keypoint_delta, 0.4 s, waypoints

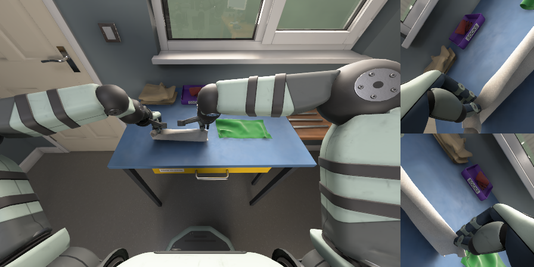R 8 407 388, 1 100 0, -6 0 100, 0, tips 13 33 105, 17 42 106, 4 43 105, -11 38 102. L -175 419 389, 0 100 -1, -6 -1 -100, 0, tips 13 -31 105, 18 -43 106, 4 -44 106, -11 -38 102. Base. Head 0 49. Camera 1328, 0 75 66, 100 0 0

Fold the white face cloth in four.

R500464532500500500500500500t501516494i499490496m500496498r500500500 L500468531t501484494i498510496m500505498r500500500 B500500500
